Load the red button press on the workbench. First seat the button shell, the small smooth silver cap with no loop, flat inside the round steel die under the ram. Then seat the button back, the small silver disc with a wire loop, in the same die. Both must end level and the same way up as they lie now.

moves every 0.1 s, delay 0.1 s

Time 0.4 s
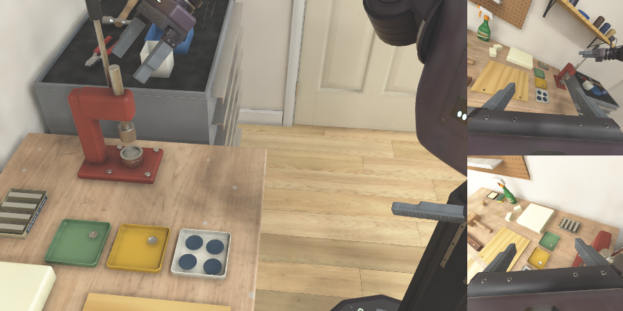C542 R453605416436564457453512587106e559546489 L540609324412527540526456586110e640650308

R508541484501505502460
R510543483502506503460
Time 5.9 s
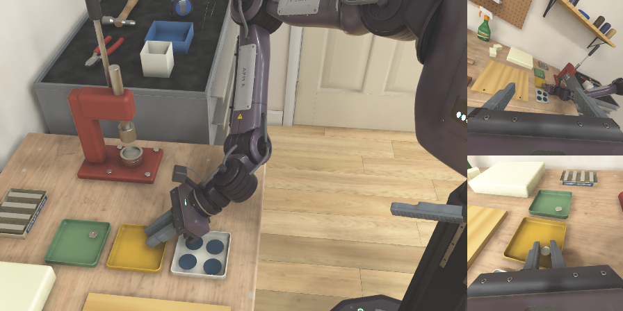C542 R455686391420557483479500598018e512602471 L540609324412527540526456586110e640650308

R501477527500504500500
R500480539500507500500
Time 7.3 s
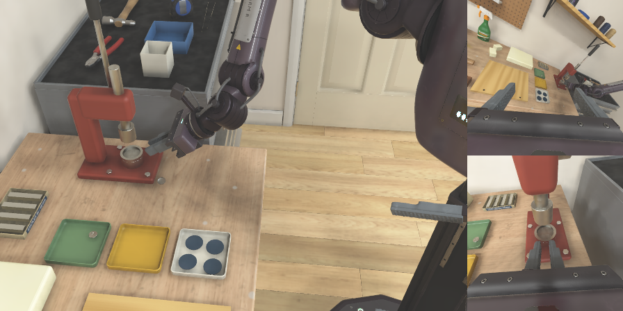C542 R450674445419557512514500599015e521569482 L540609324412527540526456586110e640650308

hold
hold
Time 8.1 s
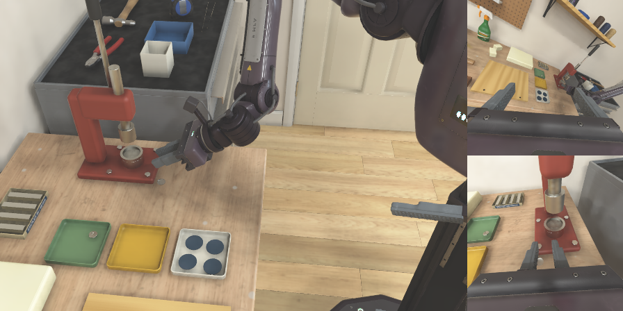C542 R456677437414550511513501599025e517580480 L540609324412527540526456586110e640650308

R506507493
R502505497
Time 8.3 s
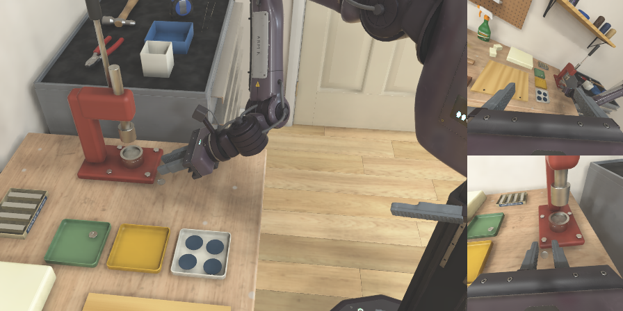C542 R458679434413548511513500599025e516588479 L540609324412527540526456586110e640650308

R501502499500500501500
hold
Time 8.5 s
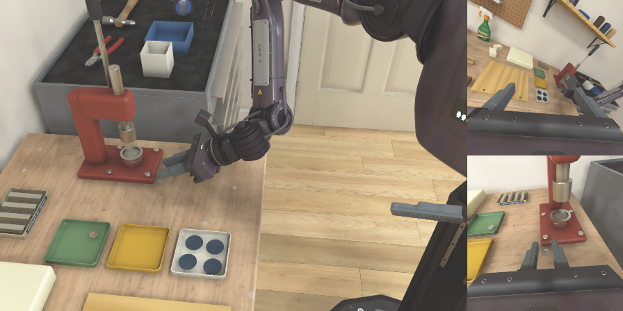C542 R458680433413547512513500599025e516590479 L540609324412527540526456586110e640650308

R501499500
hold
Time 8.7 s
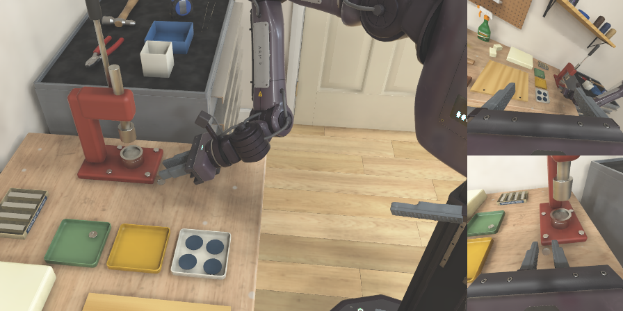C542 R458681433413547512513500599025e516591479 L540609324412527540526456586110e640650308

R501500500
R498504500
R496509500
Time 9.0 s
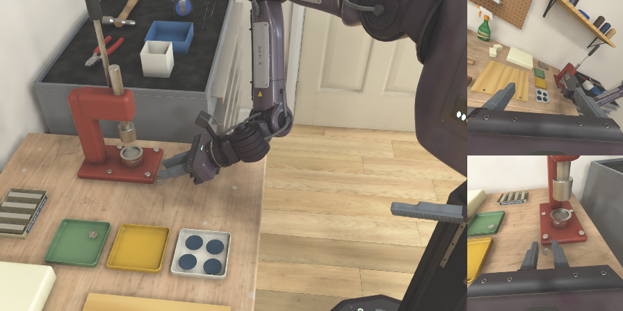C542 R458681433412547512513500599025e516591479 L540609324412527540526456586110e640650308

R494513500
R494514501
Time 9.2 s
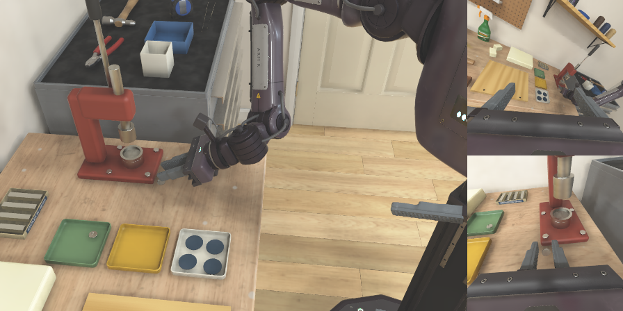C542 R457683433412547512513500599025e516592478 L540609324412527540526456586110e640650308

R496511501
R499507500
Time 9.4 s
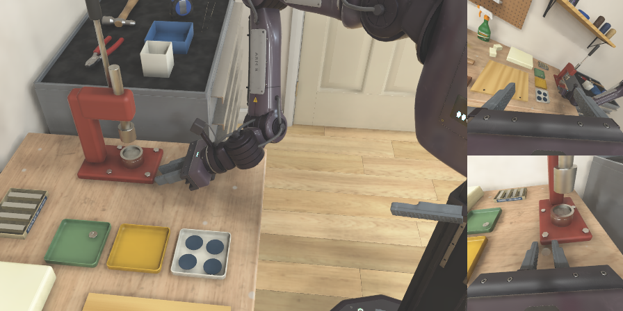C542 R455686433412547512513500599025e516595477 L540609324412527540526456586110e640650308

R500504500
R501502500
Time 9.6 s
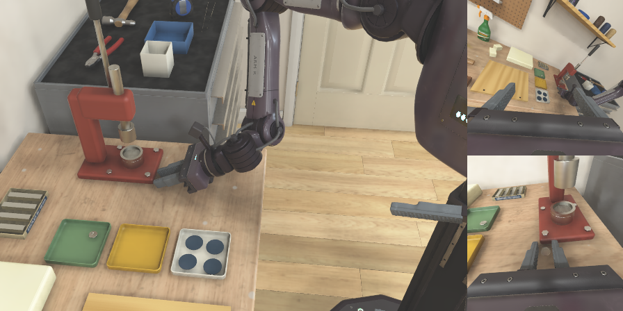C542 R454688433412547512513500599025e516596477 L540609324412527540526456586110e640650308

hold
hold
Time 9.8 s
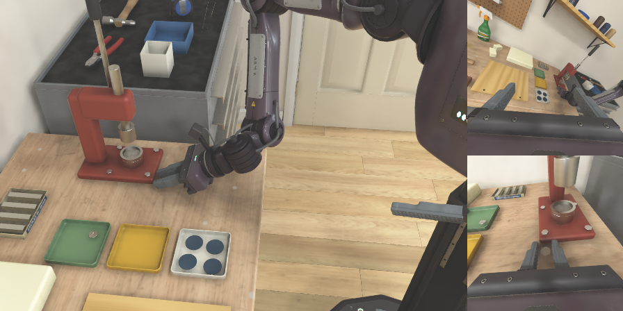C542 R454689434412547512513500599025e516596477 L540609324412527540526456586110e640650308

hold
R501499500
hold
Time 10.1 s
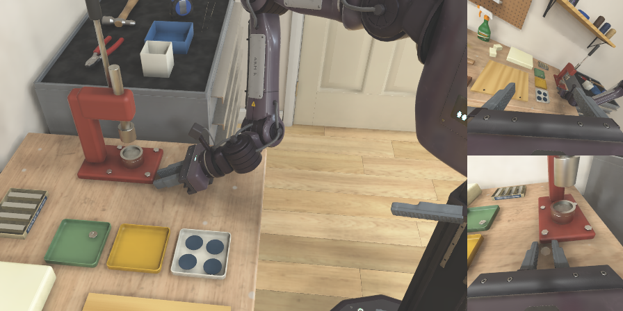C542 R454689434412547512513500599025e516597477 L540609324412527540526456586110e640650308

hold
R501498499500500500497
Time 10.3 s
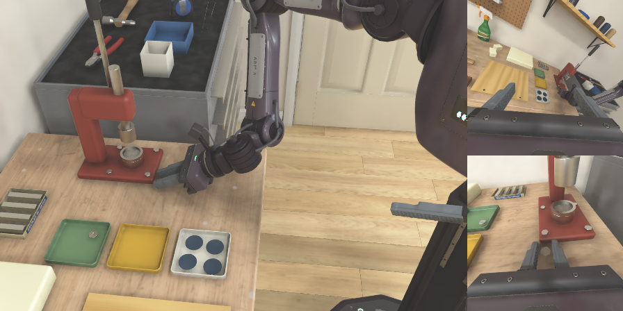C542 R454689434412547512513500599025e516596477 L540609324412527540526456586110e640650308

R501498499500500500496
hold
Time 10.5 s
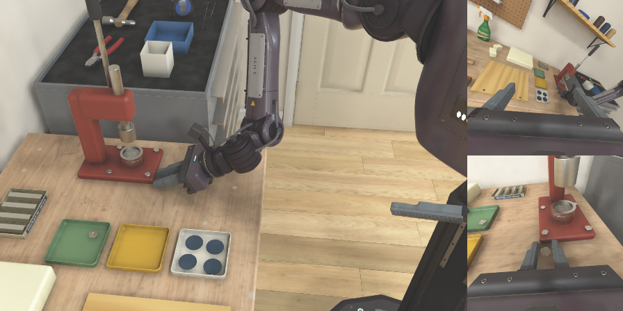C542 R454688433413547512513500599025e516596477 L540609324412527540526456586110e640650308

R502499500
R502499500500500500497
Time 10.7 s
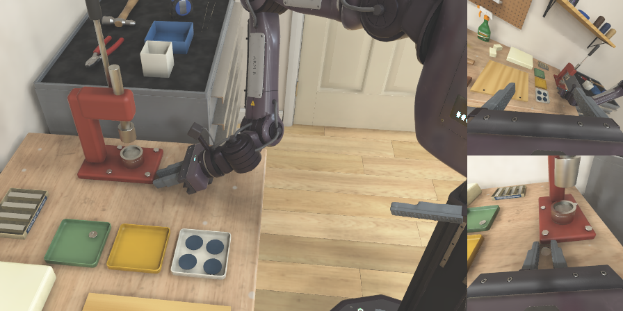C542 R454688433413547512513500599021e516596477 L540609324412527540526456586110e640650308

hold
hold
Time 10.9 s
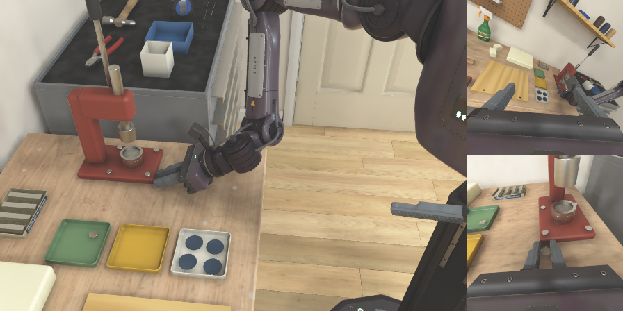C542 R454688433413547512513500599018e516596477 L540609324412527540526456586110e640650308

hold
R502494501
R503487502
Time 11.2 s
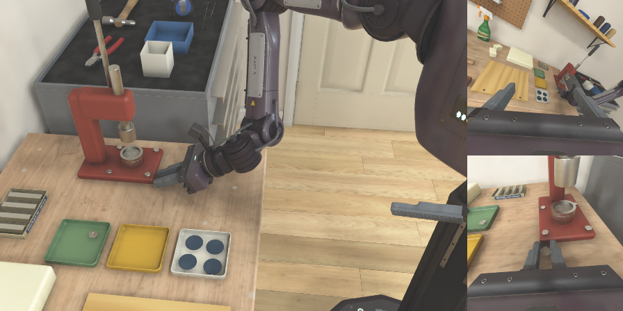C542 R454688433413547512513500599018e516596477 L540609324412527540526456586110e640650308

R503481505
R501478509500500499500
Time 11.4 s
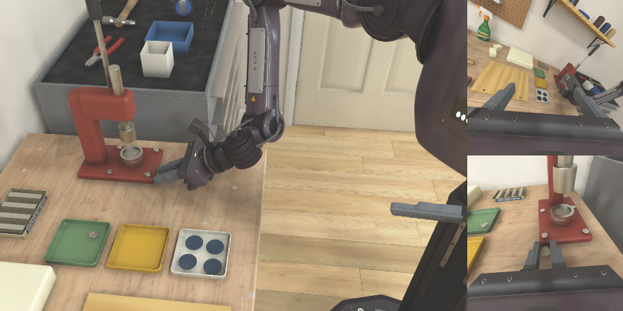C542 R455685434413547512513500599018e516594478 L540609324412527540526456586110e640650308

R498478514499500496500
R495479518499501493500
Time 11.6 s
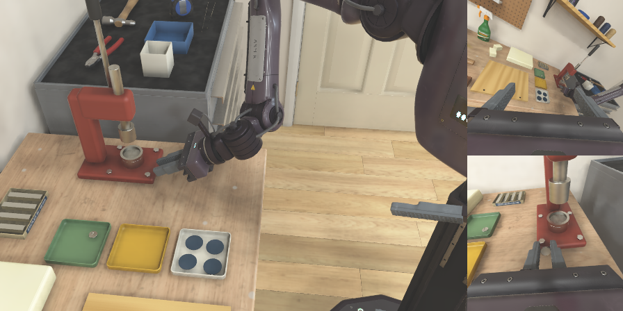C542 R454680436413549511513500599018e516588479 L540609324412527540526456586110e640650308

R492484519499501493500
R490490517499501494500
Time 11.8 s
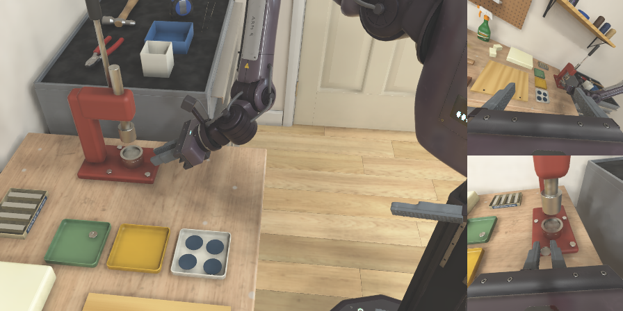C542 R453676441416553512514500599018e518577481 L540609324412527540526456586110e640650308

R491495511
R494498506500500498500
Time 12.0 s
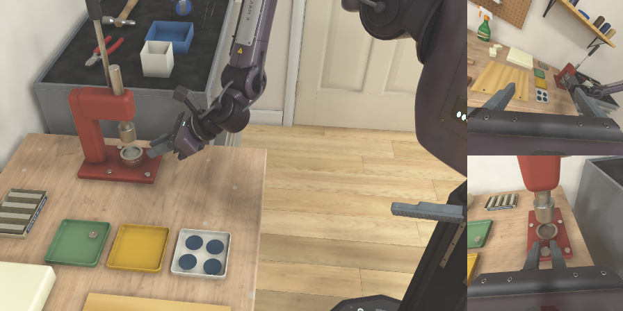C542 R450675444418556512515500599018e519570481 L540609324412527540526456586110e640650308

R497499502
hold
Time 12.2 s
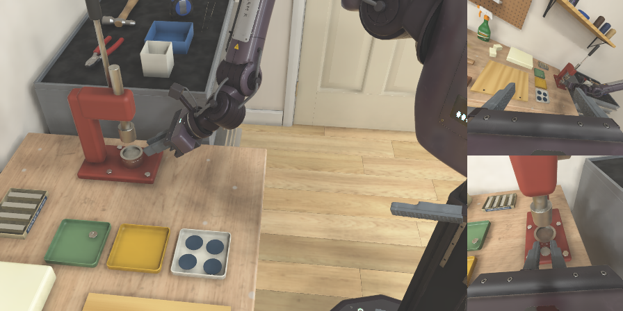C542 R449675445419557512514500599018e520569482 L540609324412527540526456586110e640650308

hold
hold
hold
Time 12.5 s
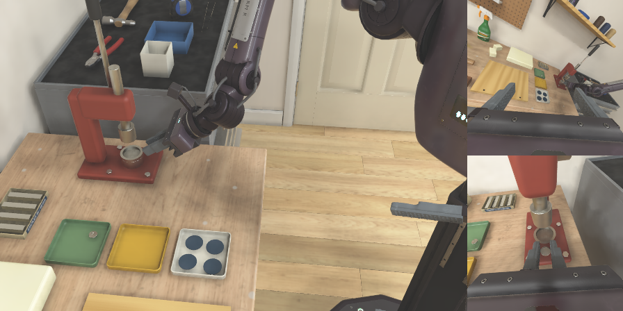C542 R449674445419557512514500599018e520568482 L540609324412527540526456586110e640650308

R490501501
R479502502
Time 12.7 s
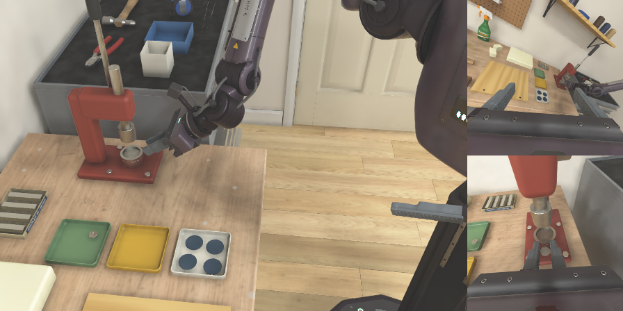C542 R448675445419557512514500599018e520568482 L540609324412527540526456586110e640650308

R476503503
R480502503
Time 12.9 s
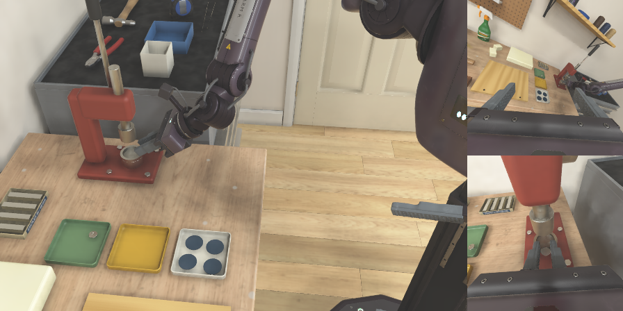C542 R442675446419557512514500599018e520570482 L540609324412527540526456586110e640650308

R488501502
R494501501
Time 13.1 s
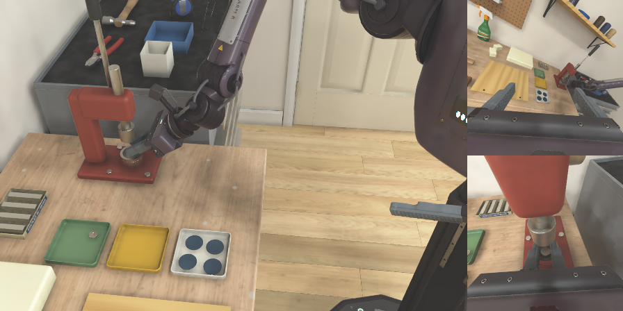C542 R438676446419557512514500599018e519572481 L540609324412527540526456586110e640650308

R499502500
R500503500
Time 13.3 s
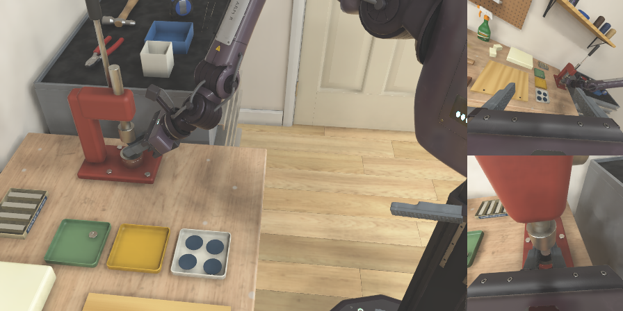C542 R437677447419557512514500599018e519573481 L540609324412527540526456586110e640650308

R501504500
R501503500
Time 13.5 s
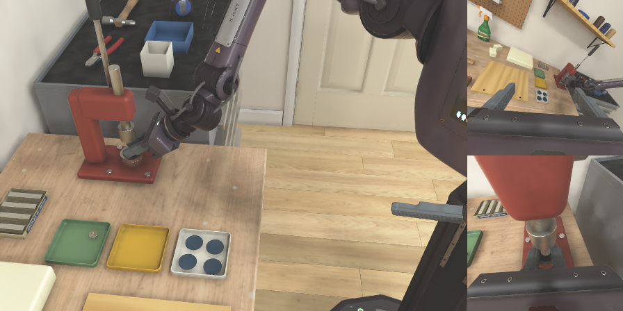C542 R437678447419557512514500599018e518574481 L540609324412527540526456586110e640650308

hold
hold
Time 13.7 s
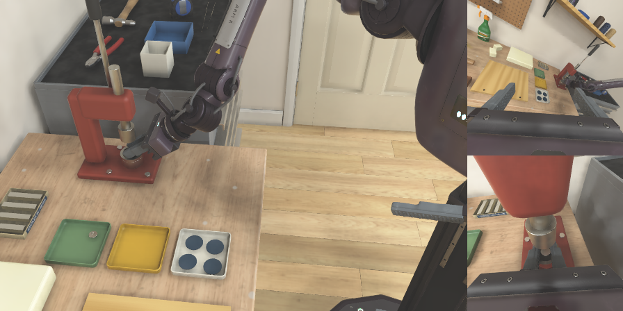C542 R437678447419557512514500599018e518575481 L540609324412527540526456586110e640650308

R501500500500500500503
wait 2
R502496500
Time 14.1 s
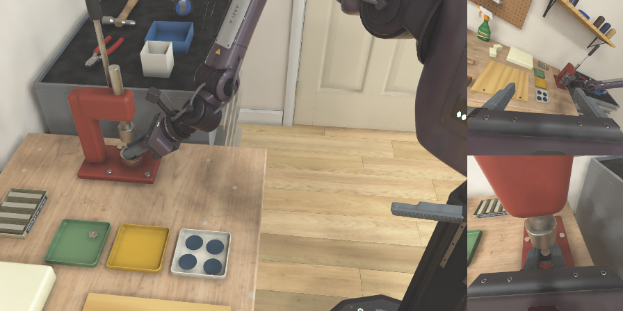C542 R437678447419557512514500599018e518575481 L540609324412527540526456586110e640650308

R502492500
R502491499
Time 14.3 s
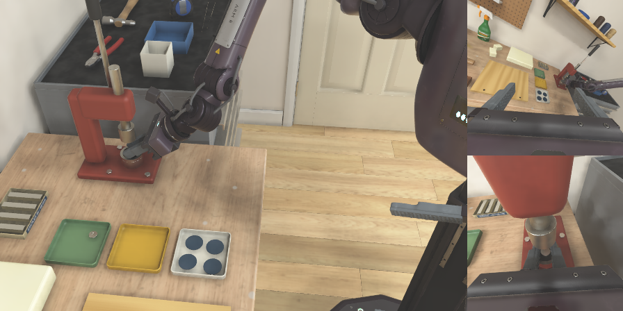C542 R437678447419558512514500599019e518575481 L540609324412527540526456586110e640650308

hold
hold
